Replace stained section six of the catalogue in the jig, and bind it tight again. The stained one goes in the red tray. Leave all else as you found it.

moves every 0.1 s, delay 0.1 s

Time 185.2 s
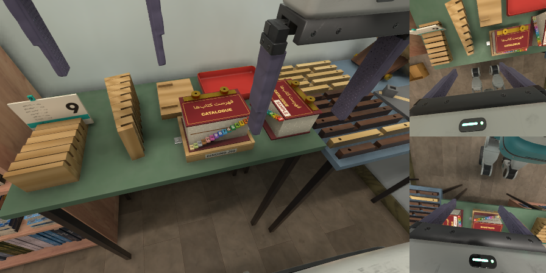C549 R538552302500600500403500477128e610487279 L469539318500600500597500523128e419484264 E488550

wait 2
R501499501500502500500
R504499502501504500500
R506498503501507501500
R508497504501510501500
R510496506501513501500e507499490
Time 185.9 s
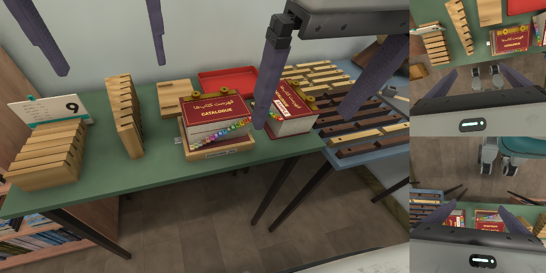C549 R540552303499600501401500486128e611488278 L469539318500600500597500523128e419484264 E488550

R513495507501515501500e509499487
R515494507502518502500e511501486
R517494507502520503500e512503485
R518494507501522503500e513505484
R520494507501525504500e514507483
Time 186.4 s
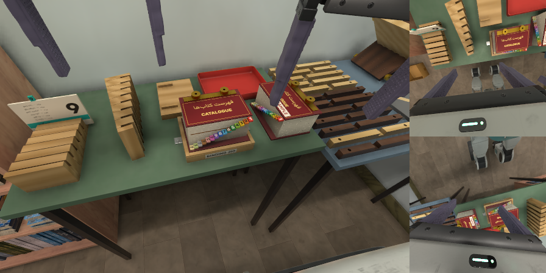C549 R548549307496600505402495519128e617489271 L469539318500600500597500523128e418484264 E488550

R521494506501527505500e515508481
R522495505500528506500e516510481
R522496505499529507500e515512482
R521497505498530507500e516514482
R520498503498531508500e515517483
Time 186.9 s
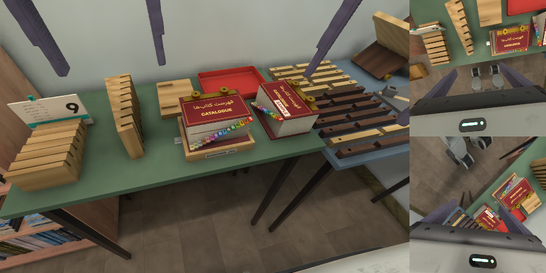C549 R560546311487599508427485567128e626494261 L469539318500600500597500523128e419484264 E488550

R519500502496532510500e516521484
R517502502495532511500e515523486
R515503502493531511500e513523489
R511505501492531512500e512526492
R507506501490530512500e511528495
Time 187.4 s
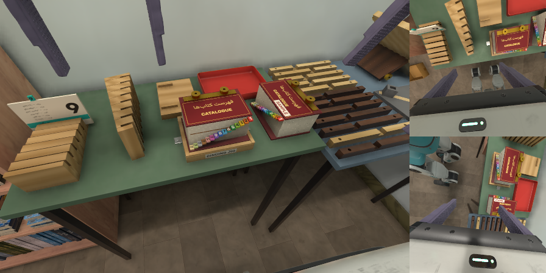C549 R569547312472596510483484597128e635507253 L469539318500600500597500523128e419484264 E488550

R504508502489529512500e509529499
R500509502487528512500e507528502
R495509502486526512500e505528506
R491509502484524511500e503528511
R488508502483522509500e501526516
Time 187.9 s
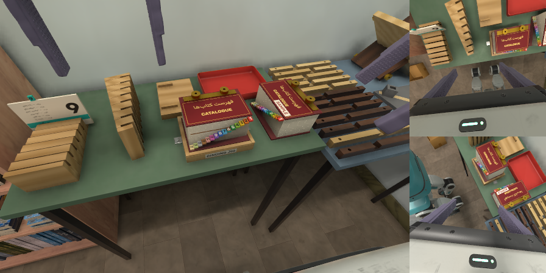C549 R569551313455589507536511593128e639523253 L469539318500600500597500523128e419484264 E488550

R485508502483521507500e499522519
R481507502483519506500e496521521
R478505502482518505500e494518524 Le501499500
R477504501482517502500e493513526
R475502501482517500500e489507529 Le499499500
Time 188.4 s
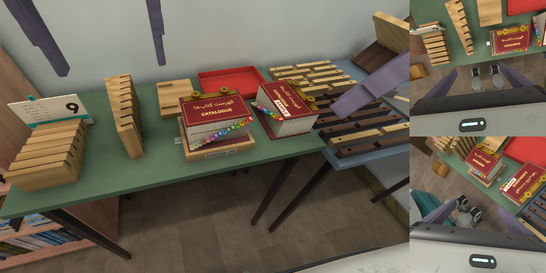C549 R559555314446584497563543565128e638535264 L469539318500600500597500523128e419484264 E488550

R475503500483516498500e489503528
R477502499485515496500e488499527
R479501499486514494500e487493525 Le500501500
R480500499487515492500e486489524 Le500502500
R482500499489515490500e485486522
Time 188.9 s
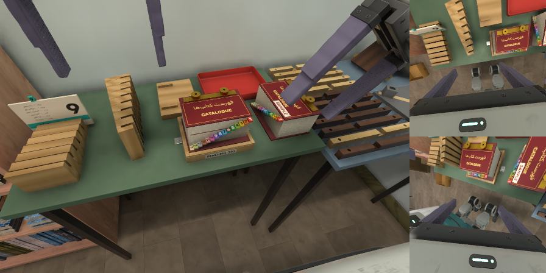C549 R546556314450586487581551528128e631536279 L469539318500600500597500523128e418484264 E488550

R485500499491515489500e485483520
R487499499492515489500e486482517
R489499499494516488500e485478515
R492499500495516488500e486478512
R495499501497516488500e487478509
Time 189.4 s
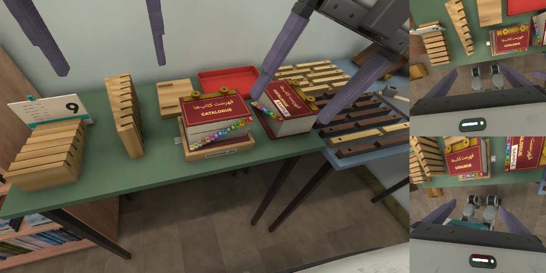C549 R539556313466593486594533495128e622526290 L469539318500600500597500523128e419484264 E488550

R498499502498516488500e488478507
R499498502499516489500e488478505
R500498503501515489500e489478503
R502498503502514490500e490479501
R503497503502514491500e491480499
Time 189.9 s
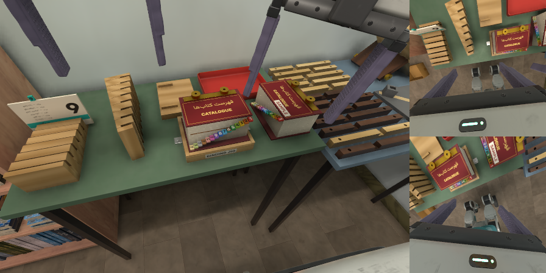C549 R538555314484598492593512465128e615514294 L469539318500600500597500523128e419484264 E488550

R503497503502513492500
R503497503502511493500e493486499
R504498503502510494500
R504497503502508496500e495488497
R503498503502506497500e497489496
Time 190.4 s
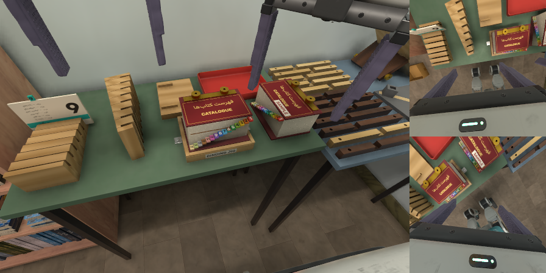C549 R540553316497600498584502445128e611505293 L469539318500600500597500523128e419484264 E488550

R502498502501505497500
R501499500501503498500
hold
R500500500
hold
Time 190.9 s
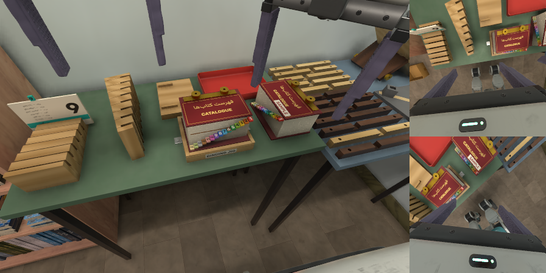C549 R541553317500600500580500440128e610502292 L470539318500600500597500523128e419484264 E488550

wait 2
B504500501
B517500503
B532500506
B544500509
R500501502 B548501510
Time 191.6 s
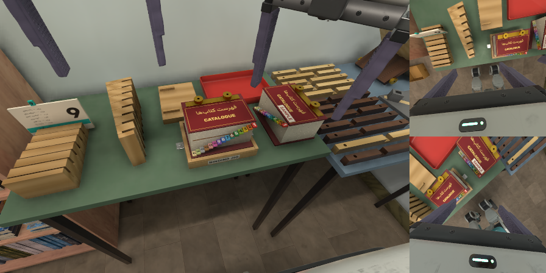C549 R541552317500600501580501440128e610502293 L469539318500600501597500523128e418484264 E488549

B543501509
B530500506
B513500503
hold
hold
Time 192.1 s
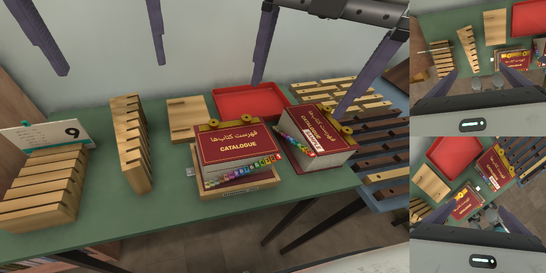C549 R541553317500600500580500440128e610502292 L469539318500600500597500523128e419484263 E488550

hold
hold
hold
hold
E506500
E524501
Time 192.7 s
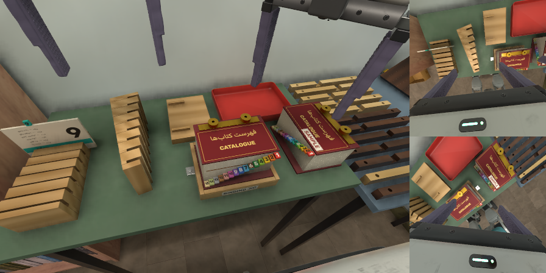C549 R541553317500600500580500440128e610502292 L469539318500600500597500523128e419484264 E488550

E543502
E551502
E539501
hold
hold
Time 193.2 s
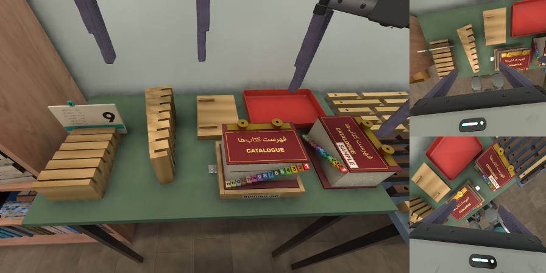C550 R556552308500600500568500426128e620502271 L486539323500600500600500504128e426484279 E498550

hold
hold
hold
hold
R498503502500503500460 L496503502500504501460
R496507505500506500460 L491507504500510502460
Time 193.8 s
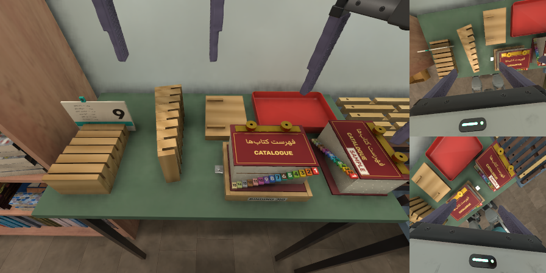C549 R558553307500600500564500423128e620502268 L488539323499600500600501499128e427484282 E500550

R492514511500508500460 L483513507499518503460
R488520516500509500460 L475518510499524504500
R485526520500510500460 L471521513499529505500e485513506
R483529522500511500460 L469522513498531505460e485513505
R484527521500511500460 L469522513497532505460e485515505
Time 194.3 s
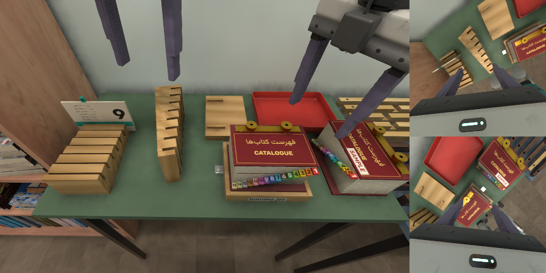C549 R552563315500600500551500414087e616503274 L477548328493600500591506458088e422490285 E500550

R487522517500510500460 L469523513497532506460e486516505
R491515512501508500480 L469522513497532506460e487515505
R495509507501506501500 L469522513496532506460e487515504
R497504503501504501500 L469522513495532505471e489515504
L469522513494531505500e490514503
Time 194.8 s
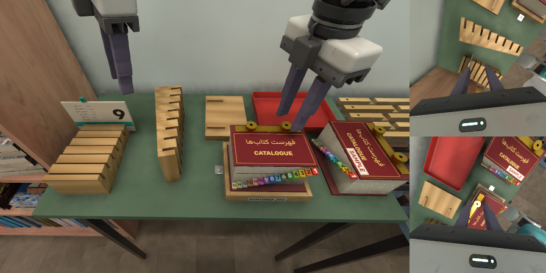C549 R547573322500600500537500407036e610504281 L459561335483598500549509413035e414498287 E500550

L470521513494530506500
L474519512495527505500
L481514508496520504500
L488508505497512502500
L495504502499506501500
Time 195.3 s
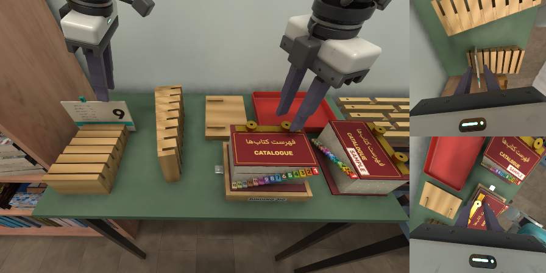C550 R547572322500600500536500407036e610504281 L446570341475597500503501400034e409506289 E500550

hold
L500500500
hold
R500500500500502500496
R500502500499510500500
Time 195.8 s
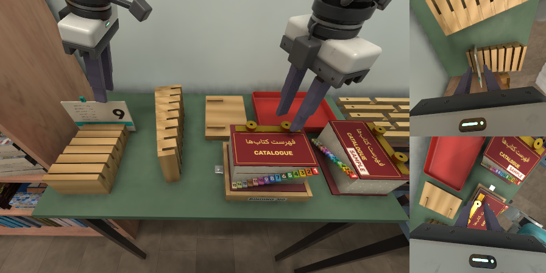C549 R547572322500600500536501407036e610504281 L445571341474597501500501400034e408506289 E500550

R500505500499520500500
R500507500500530500500
R501506500500536499500
R501505500500533499500
R500505500500527500500
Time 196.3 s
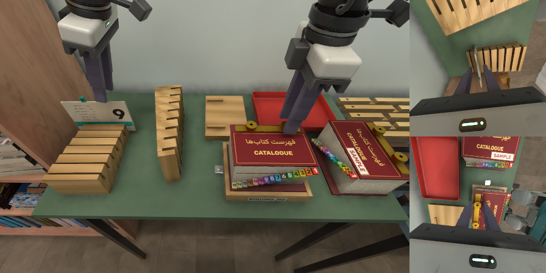C549 R547575322500600500482500402032e609503281 L445571341474597501500501400034e408506289 E500550

R499504500500524500500e495485494
R499504499500521500500e480458486
R499503499500518500500e468444479
R501503500500517500468e463450479
R502502502500512500500e474471487
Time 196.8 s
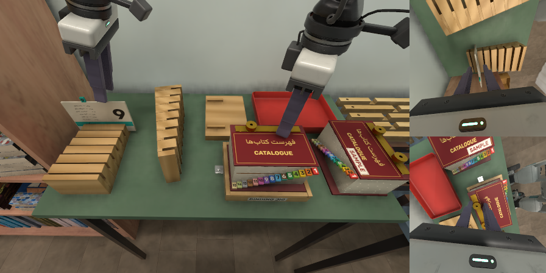C549 R546577322500600500448500414032e601488276 L445571342474597501500501400034e408506289 E500550

hold
hold
R500500499500500500500
hold
hold
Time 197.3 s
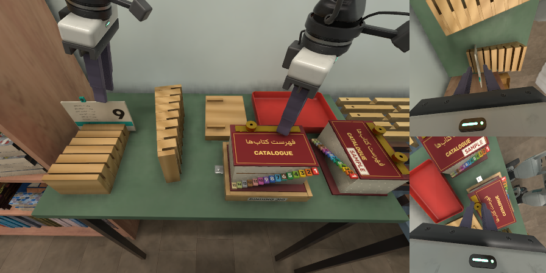C550 R547578322500600500442500419022e595481272 L445571341474597501500501400034e408506289 E500550

hold
R500500500500475500500
R500501499500450500500e519520509
R500501499500442500500e528533513
R500500499500441500500
R500500500499441501500
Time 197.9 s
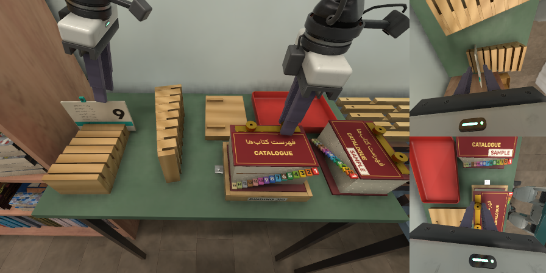C549 R547578322501600500497500400021e602488276 L445571341474597501500501400034e408506288 E500550

R500500500499441501500
R500500500500441501500
R500500500500442500500
R500500500500442500500e505511504
R500500500500441501500
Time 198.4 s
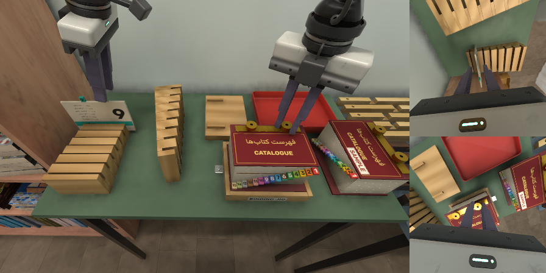C549 R547577322500600500589500454021e607498279 L445571341474597501500501400034e408506288 E500550

R500500500500441500500
R500500500500442500500e503509503
R500500500500442500500
R500500500500441500500
R500500500500441500500e503509503
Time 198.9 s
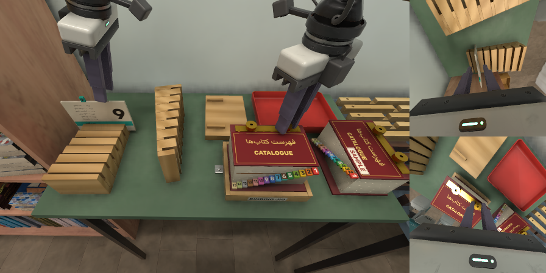C549 R547577322500600500580500560021e610504281 L445571341474597501500501400034e408506289 E500550

R500500500500442500500
R500500500500442500500
R500500500500441500500e501507502 L500500500
R500500499500441500500
R500500499500441500500
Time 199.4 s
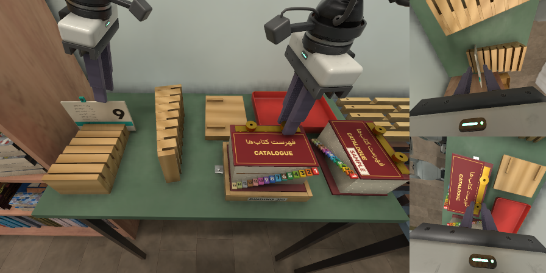C549 R547577322500600500480500598021e611509283 L445571341474597501500501400034e408506288 E500550

R499500500499441500500e501507503
R499500500500442500500
R499500500500442500500
R500500499500441500500e500506502
R500500499500441500500
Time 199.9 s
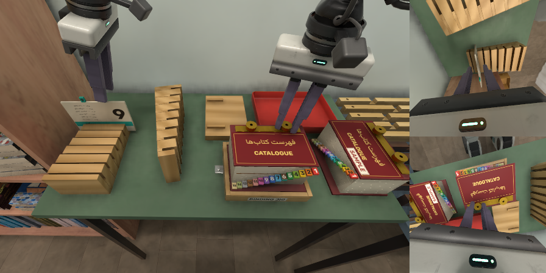C549 R547577322500600500403500525021e612514284 L445571341474597501500501400034e408506289 E500550

R500500499500441500500
R500500500500442500500e500506502
R500500500500446500511
R500500500500467500500
R500500500500494500500
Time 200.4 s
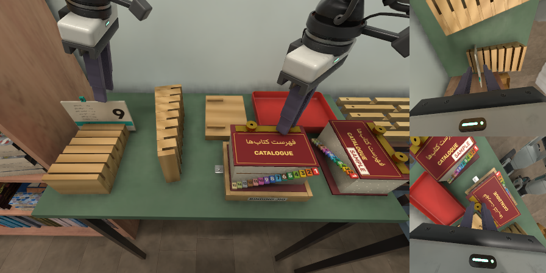C549 R547577322500600500433500425021e612517285 L445571341474597501500501400034e408506289 E500550

R500500500500524500500
R500500500500547500500e500493498
R500500500500557500500
R499500500500559500500
R500500500499558500500e499492498
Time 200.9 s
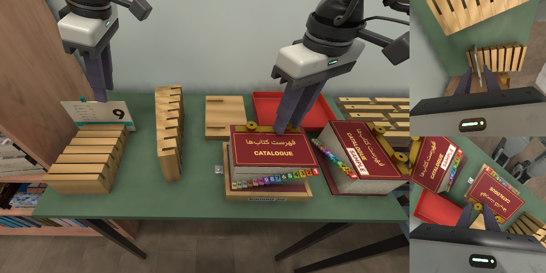C549 R547577322500600500406500467032e612516285 L445571342474597501500501400034e408506289 E500550

R500500500500558500500
R500500500500558500500
R500500500500558500500e499492497
R500500500500559500500
R500500500500558500500
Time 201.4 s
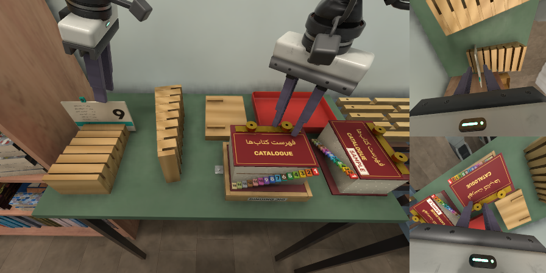C549 R547577322500600500429500570032e611511284 L445571341474597501500501400034e408506289 E500550

R500500500500558500500e499491497
R500500500500558500500
R500499500500558500500
R500500500500558500500e498490496
R500500500500559500500
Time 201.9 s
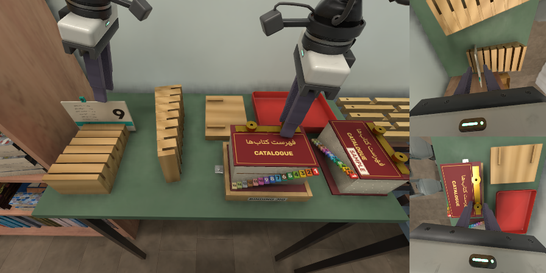C549 R547577322500600500531500595032e610507282 L445571342474597501500501400034e408506289 E500550

R500500500500559500500
R500500500500558500500
R500500500500558500500e496487496
R500500500500558500500
R500499500500558499500
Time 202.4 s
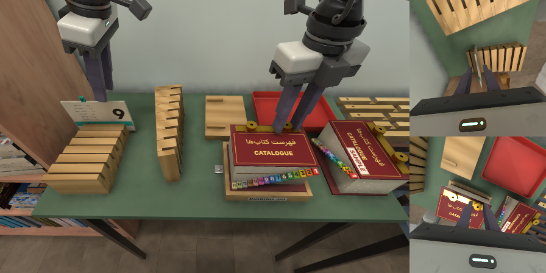C550 R547578322500600500600500502032e608500280 L445571342474597501500501400034e408506289 E500550

R500500500500558499500
R500500500500558500500e494487495
R500500500500558500500
R500500500500558500500
R500500500500558500500
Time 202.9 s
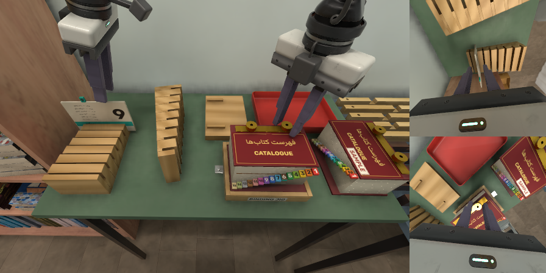C549 R547577322500600500556500417032e606495278 L445571341474597501500501400034e408506289 E500550

R500500500500556500500e491485494
R500500500500545500500
R500499500500533500500
R500500500500528500500
R499501499499526500468e483481493
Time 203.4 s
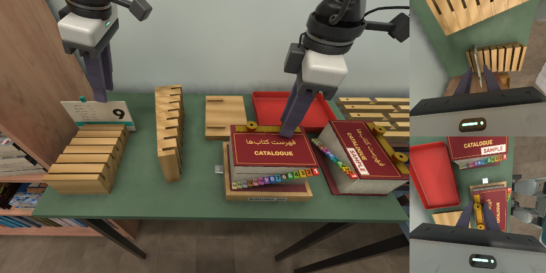C549 R547577322500600500463500407032e601488275 L445571342474597501500501400034e408506289 E500550

R500500500500519500500e477476490
R500498501501509500500
R501500500500503500500
hold
hold
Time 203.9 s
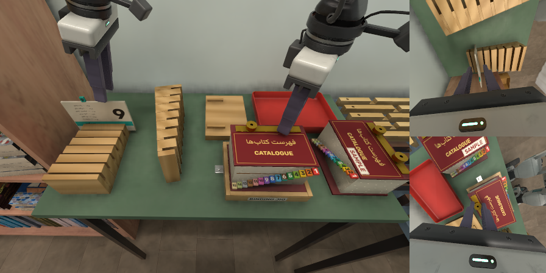C549 R547577322500600500442500419021e596481272 L445571341474597501500501400034e408506289 E500550

hold
R500500500
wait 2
R500500500500475500500e504504503
R500500499500450500500e516517508
R500500499500442500500e525531514
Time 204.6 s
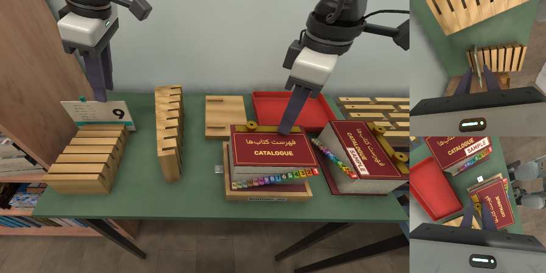C549 R547577322500600500455500411021e597482273 L445571342474597501500501400034e408506289 E500550

R500500500500442500500
R500500500500442500500
R500500500500441500500
R500500500500441500500
R500500500500442500500
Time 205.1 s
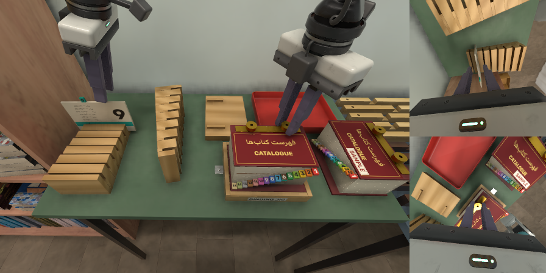C549 R547577322500600500561500420021e606495278 L445571342474597501500501400034e408506289 E500550

R500500500500442500500
R500501500500441500500
R500501500500441500500e503510504
R499501500500442500500
R499501500500442500500
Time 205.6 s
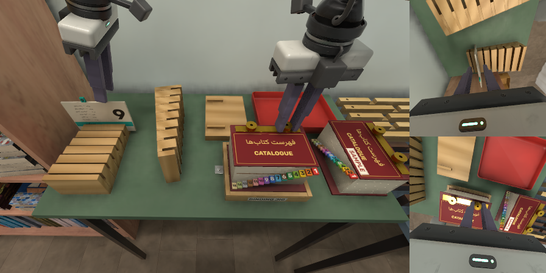C549 R547577322500600500598500520021e609502280 L445571342474597501500501400034e408506289 E500550

R499501500500441500500
R499501500500441500500e501508503
R499501500500441500500
R499501500500441500500
R499501499500441500500e501508503
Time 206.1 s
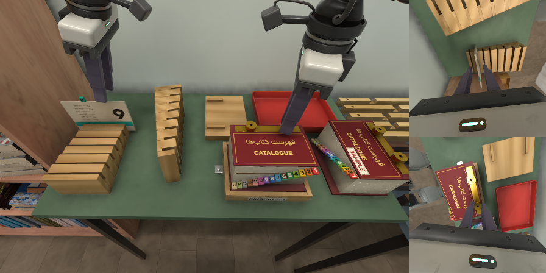C549 R547577322500600500525500597021e611507282 L445571341474597501500501400034e408506289 E500550

R499501499500442500500
R499501499499442500500
R499501499499441500500e501506502
R499501499500441500500
R499501498500441500500
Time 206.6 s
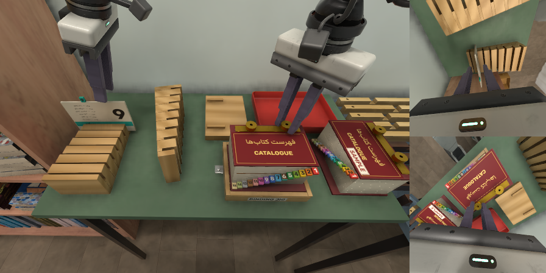C550 R547577322500600500424500565021e611512284 L445571341474597501500501400034e408506288 E500550

R499501498499441500500
R500501498499441500500e500505502
R500501499499441500500
R500501499500442500500
R500501499500446500511
